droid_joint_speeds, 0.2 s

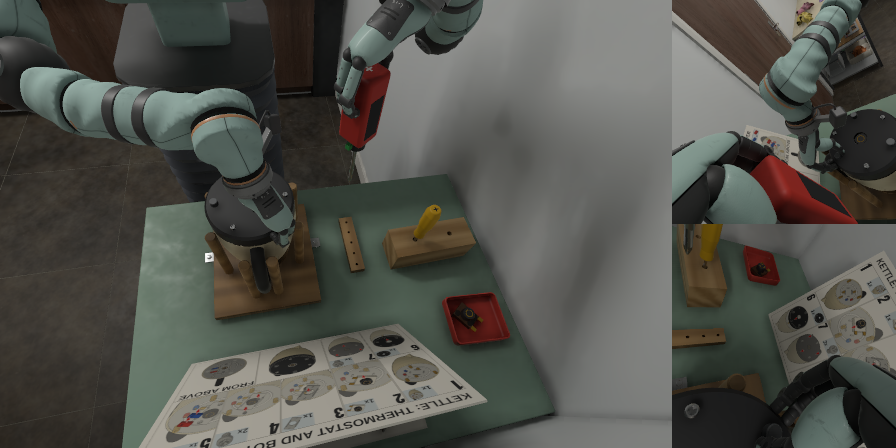R joints 64 1 -53 65 73 -97 61, 463 115 215, -28 -15 -95, 79 52 -31, 21, tips 13 22 104, 18 55 105, 3 55 105. L joints 38 50 1 116 127 -128 38, 414 251 421, -2 1 -100, -58 82 2, 36, tips 11 -12 104, 19 -60 105, 4 -60 105. Torso joints 381. Base. Camera 740 130 693, -47 17 -87, 19 98 8

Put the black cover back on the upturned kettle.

[-0.01, -0.01, -0.01, -0.01, -0.01, 0.02, -0.01, 0.93, -0.003, -0.020, 0.007, 0.002, 0.012, 0.003, -0.001, 0.005, 0.002, 0.00, 0.00, 0.00, 0.00, 0.00, 0.00, 0.00, 0.75, 0.000, 0.000, 0.000, 0.000, 0.000, 0.000, 0.000, 0.000, 0.000, 0.000, 0.000, 0.000, 0.00]
